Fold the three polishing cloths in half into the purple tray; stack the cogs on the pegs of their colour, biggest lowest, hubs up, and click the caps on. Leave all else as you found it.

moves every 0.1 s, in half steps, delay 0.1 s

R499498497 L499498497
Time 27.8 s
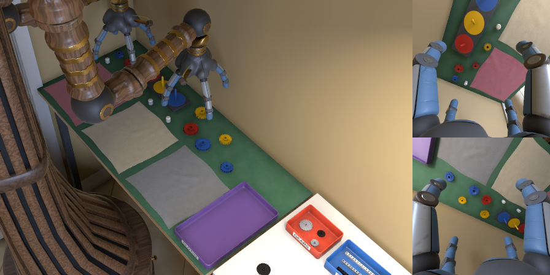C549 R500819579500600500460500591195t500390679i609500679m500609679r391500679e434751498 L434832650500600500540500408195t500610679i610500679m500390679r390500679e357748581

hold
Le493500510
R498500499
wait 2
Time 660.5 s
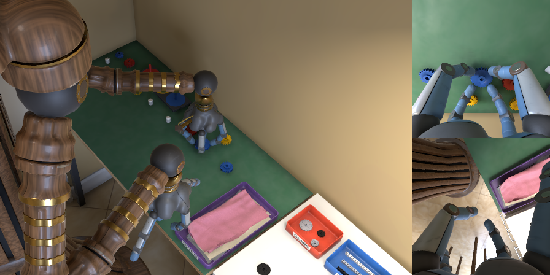C549 R481829462497600504583505445028t500476679i646500657m500524679r354500658e425767373 L507871572500600501400500508050t500536677i533501677m500466677r466500677e405781560

hold
Li501500500r499500500
L498500499
L497504501
L497508501
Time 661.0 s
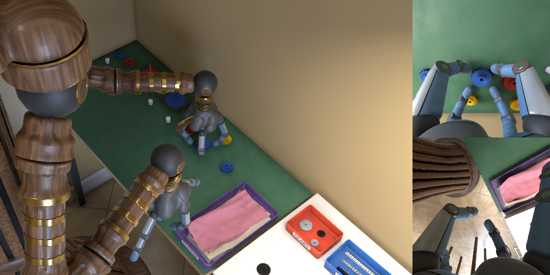C549 R481829462497600504583505445028t500476679i646500657m500524679r354500658e425767373 L507871572500600501400500508068t500544679i544500679m500456679r456500679e405781560

L497506501
L497504501
hold
hold
hold
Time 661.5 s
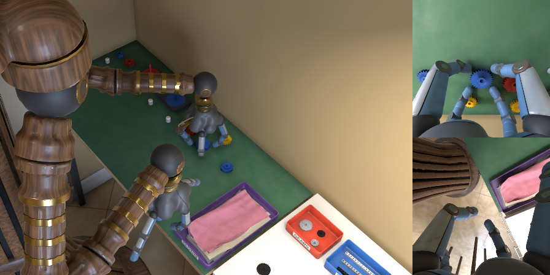C549 R481829462497600504583505445028t500476679i646500657m500524679r354500658e425767373 L507873572500600501400500508068t500544679i544500679m500456679r456500679e406781561

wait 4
Lt500496500i497500500m500503500r504500500
Lt500495500i495500500m500505500r505500500
Lt500495500r505500500
Lt500495500i495500500m500506500r505500500
Lt500495500i495500500m500506500r505500500
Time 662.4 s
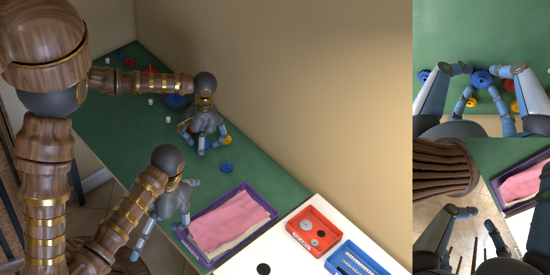C549 R481829462497600504583505445028t500476679i646500657m500524679r354500658e425767373 L507873572500600501400500508060t500538679i539500679m500459679r461500679e406781561

Lt500495500i495500500m500506500r505500500
Lt500495500i495500500m500506500r505500500
Lt500500499i499500500m500507500r501500500
Lt500498499i498500499m500503499r503500499
L496502500t500493497i492500497m500510496r509500496
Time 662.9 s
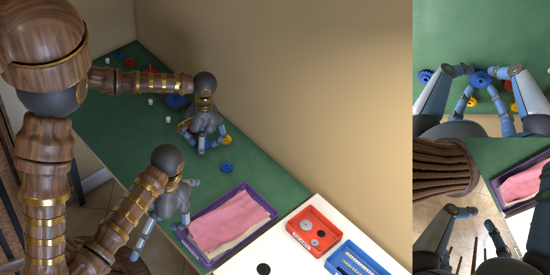C549 R481829462497600504583505445028t500476679i646500657m500524679r354500658e425767373 L507872572500600501400500508052t500534680i535500679m500463680r464500680e405781560

Lt500488496i485500494m500516493r516500493
Lt500486494i481500492m500520491r520501491
hold
Li482501492
Lt500488495
hold
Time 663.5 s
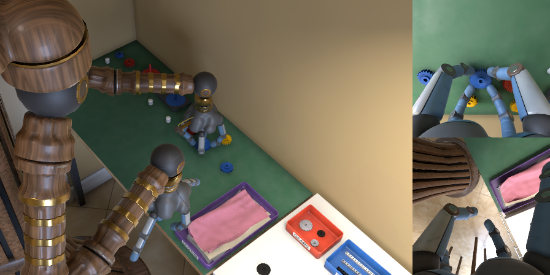C549 R481829462497600504583505445028t500476679i646500657m500524679r354500658e425767373 L507873572500600501400500508048t500532679i534499679m500464679r466499679e405781560

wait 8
L497488501
L496474503
L493460510498500499500
L486456515
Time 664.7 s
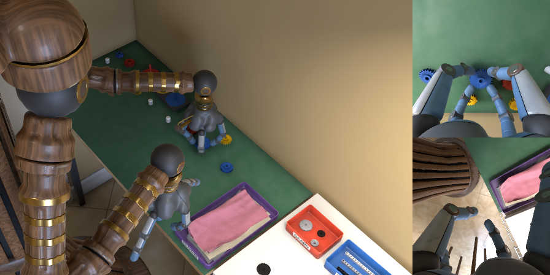C549 R481829462497600504583505445028t500476679i646500657m500524679r354500658e425767373 L507871572500600501400500508048t500533679i534500679m500465679r466500679e405782560

L482458524
L478464532
L476468537
L474470541
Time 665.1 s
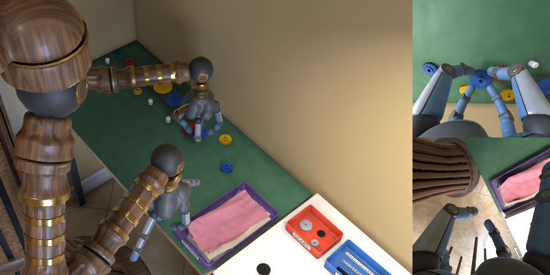C549 R481829462497600504583505445028t500476679i646500657m500524679r354500658e425767373 L504862576501600500400501508048t500533679i534500679m500465679r466500679e401783557

L471474542
L469480541
L470484543
L468490544
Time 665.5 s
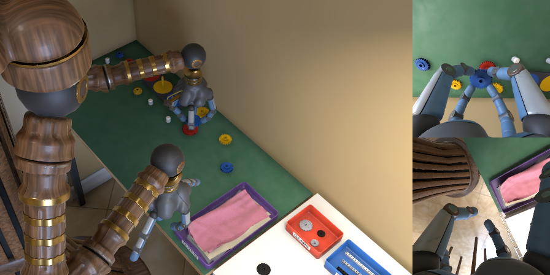C549 R481829462497600504583505445028t500476679i646500657m500524679r354500658e425767373 L498855586501600500400501508048t500533679i534500679m500465679r466500679e398783554

L467494546
L468494549
L468492549
L468494544
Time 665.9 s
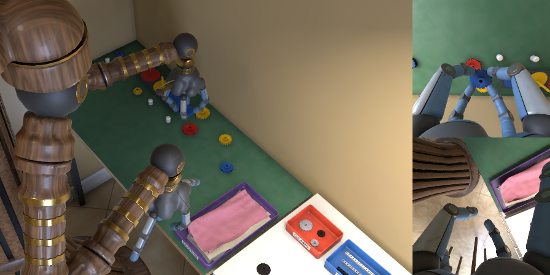C549 R481829462497600504583505445028t500476679i646500657m500524679r354500658e425767373 L491854597500600500400500508048t500533679i534500679m500465679r466500679e396784552

L469496541
L473496538
L480496528
L485496517
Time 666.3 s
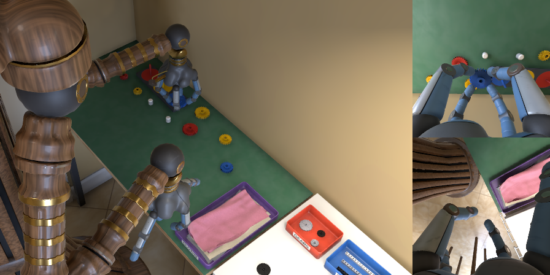C549 R481829462497600504583505445028t500476679i646500657m500524679r354500658e425767373 L484853606500600500400500508048t500533679i534500679m500465679r466500679e395784552

L491498509
hold
hold
hold
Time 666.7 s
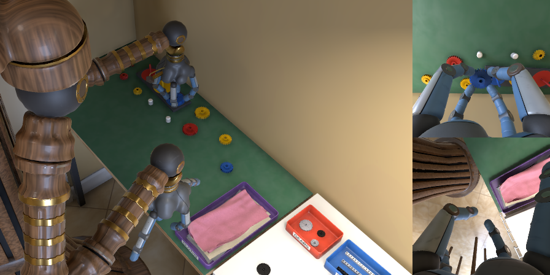C549 R481829462497600504583505445028t500476679i646500657m500524679r354500658e425767373 L483853609500600500400500508048t500533679i534500679m500465679r466500679e395784553

hold
hold
L499498497
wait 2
Lm499518492r518501493
hold
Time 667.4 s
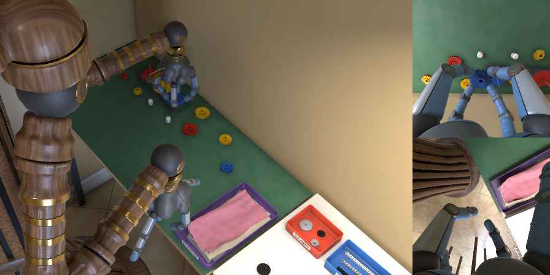C549 R481829462497600504583505445028t500476679i646500657m500524679r354500658e425767373 L483852608500600500400500508048t500533679i534500679m500465679r466500679e395784552

L499500502
L497500510
L497500521
L493500532
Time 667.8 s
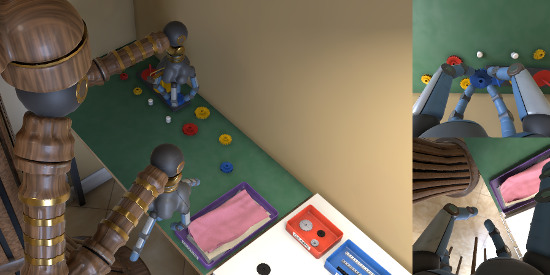C549 R481829462497600504583505445028t500476679i646500657m500524679r354500658e425767373 L483853609500600500400500508048t500533679i534500679m500465679r466500679e395784553

L494502539
L495502542
L493502543
L492500540
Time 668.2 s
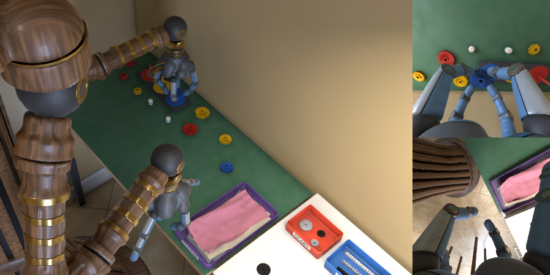C549 R481829462497600504583505445028t500476679i646500657m500524679r354500658e425767373 L482853617500600500400500508048t500533679i534500679m500465679r466500679e396783559

L493500532
L497498525501498498500
L498498517e498498519
L497500507
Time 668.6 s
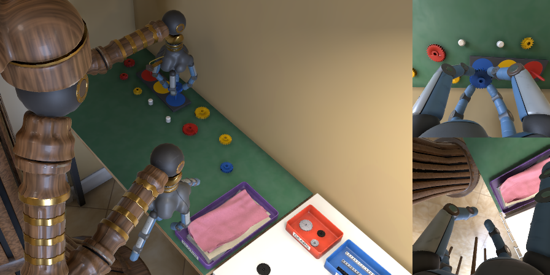C549 R481829462497600504583505445028t500476679i646500657m500524679r354500658e425767373 L481854625500600500400500508048t500533679i534500679m500465679r466500679e397782563

hold
hold
hold
L498500499
L498502499
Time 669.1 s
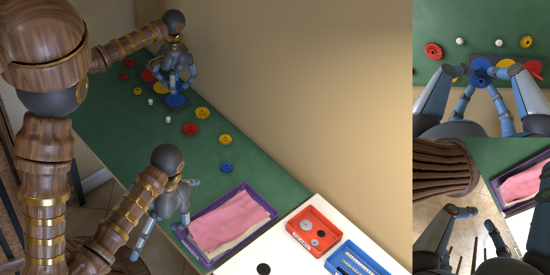C549 R481829462497600504583505445028t500476679i646500657m500524679r354500658e425767373 L481854626501600500400501507048t500533679i534500679m500465679r466500679e397782565

L498506499i482501492m501518492r519501491
L498508499
L498508499
L498508499
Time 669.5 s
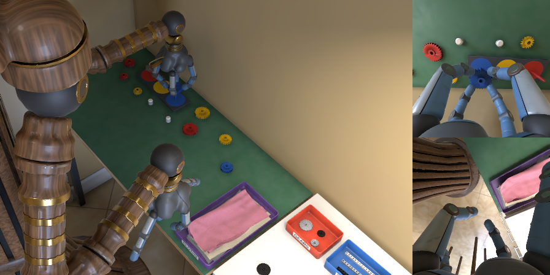C549 R481829462497600504583505445028t500476679i646500657m500524679r354500658e425767373 L481856626500600500400500507048t500533679i534500679m501465679r466500679e397782565

L498508499
L498510499
L497510501
L497508501
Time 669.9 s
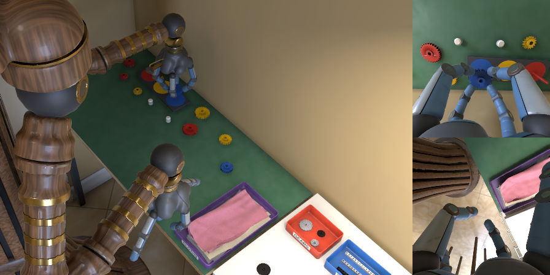C549 R481829462497600504583505445028t500476679i646500657m500524679r354500658e425767373 L481858626500600500400500507048t500533679i534500679m501465679r466500679e397782565

L498508499
L498510499
L498510499
L498508499
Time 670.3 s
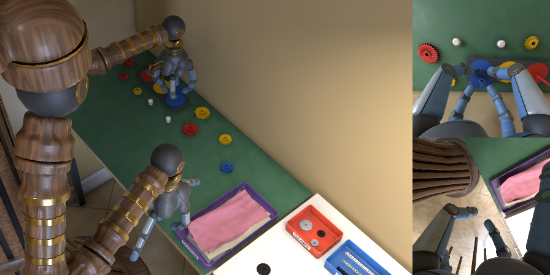C549 R481829462497600504583505445028t500476679i646500657m500524679r354500658e425767373 L481860626500600500400500507048t500533679i534500679m501465679r466500679e397782565

L498508499
L498508499
L498508499
L498510499
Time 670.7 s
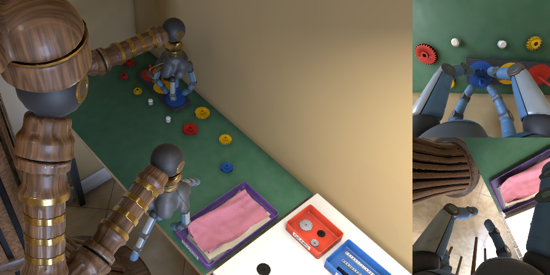C549 R481829462497600504583505445028t500476679i646500657m500524679r354500658e425767373 L481863626500600500400500507048t500533679i534500679m501465679r466500679e397782565

L498510499
L498508499m499517493r518502492
L498508499
L498510499
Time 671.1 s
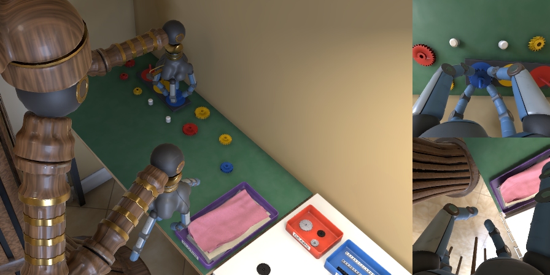C549 R481829462497600504583505445028t500476679i646500657m500524679r354500658e425767373 L481865626500600500400500507048t500533679i534500679m500465679r466500679e397782565

L498510499
L498508499
L497508501
L497510501
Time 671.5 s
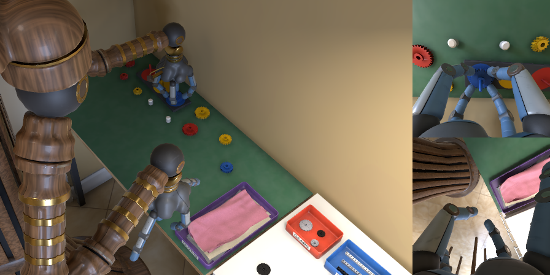C549 R481829462497600504583505445028t500476679i646500657m500524679r354500658e425767373 L481868626500600500400500507048t500533679i534500679m500465679r466500679e397782565

L498508499
L498508499
L498506499
L498504499
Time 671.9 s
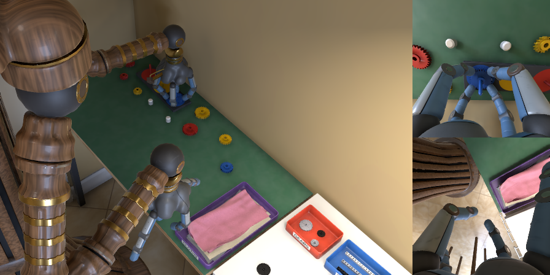C549 R481829462497600504583505445028t500476679i646500657m500524679r354500658e425767373 L481870626500600500400500507048t500533679i534500679m500465679r466500679e398782566

hold
L498504499
hold
L498500499
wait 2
L498500499
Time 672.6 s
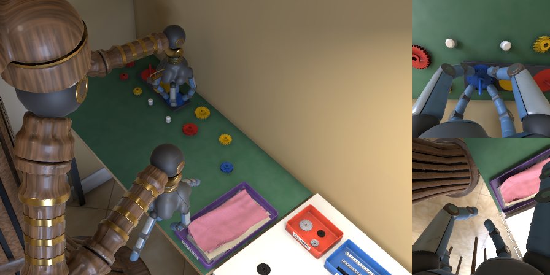C549 R481829462497600504583505445028t500476679i646500657m500524679r354500658e425767373 L481870626500600500400500507048t500533679i534500679m500465679r466500679e398782566

hold
hold
Lt500490496i485501494m500514495r515501494
Lt500496498i494500498m500505498r506500498
Lt500501500i501500500m500499500r499500500
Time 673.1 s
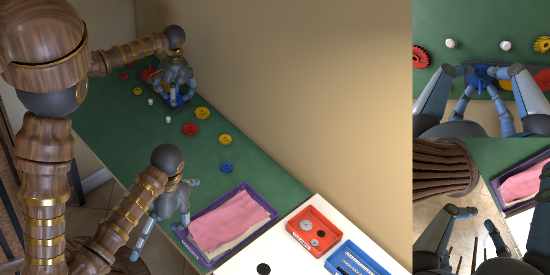C549 R481829462497600504583505445028t500476679i646500657m500524679r354500658e425767373 L481870626500600500400500507048t500533679i534500679m500465679r466500679e398782566

Lt500501500i501500500r499500500
Lt500502500i501500500m500499500r498500500
Lt500502500i502500500m500498500r498500500
Lt500506500i505500500m500495500r495500500
Lt500510499i510500499m500490499r490500499
Lt500510499i507500499m500489499r489500499
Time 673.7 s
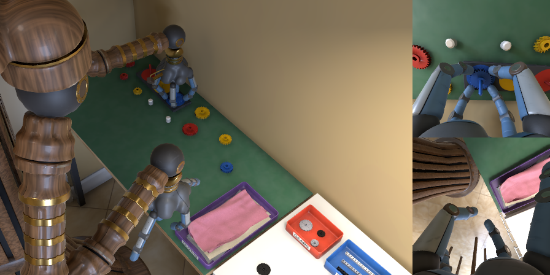C549 R481829462497600504583505445028t500476679i646500657m500524679r354500658e425767373 L481870626500600500400501507058t500539679i539500679m500460679r462500679e398782566

Lt500506500i504500500m500494500r493500500
Lt500501500m500500501r499500500
hold
L498496499t500498500m500503500r502500500
L498486499
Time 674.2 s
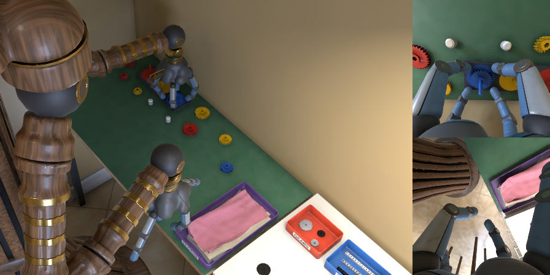C549 R481829462497600504583505445028t500476679i646500657m500524679r354500658e425767373 L481870626501600500400501507073t500546678i545500679m500453679r454500678e398782566

L498472499
L498454499
L498444499
L501446494
